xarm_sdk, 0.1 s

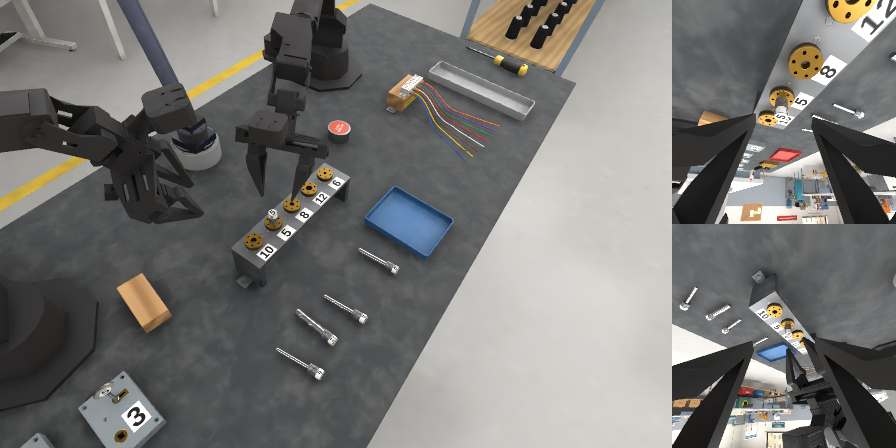R 228 -217 207, 31 47 -83, -82 58 2, 56. L 284 -94 131, 16 -50 -85, 96 28 1, 51. Camera 556 -455 637, -24 56 -79, 87 48 8
right.set_servo_cartesian([228.0, -216.7, 207.3, 178.4, 34.1, -126.1])
right.set_gripper_position(722)
left.set_servo_cartesian([284.0, -93.9, 131.0, 179.2, 31.6, 106.0])
left.set_gripper_position(653)

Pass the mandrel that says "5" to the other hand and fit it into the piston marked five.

right.set_servo_cartesian([228.1, -216.6, 207.4, 178.4, 34.1, -126.1])
left.set_servo_cartesian([285.7, -76.4, 160.0, 179.2, 31.5, 106.3])
left.set_gripper_position(710)
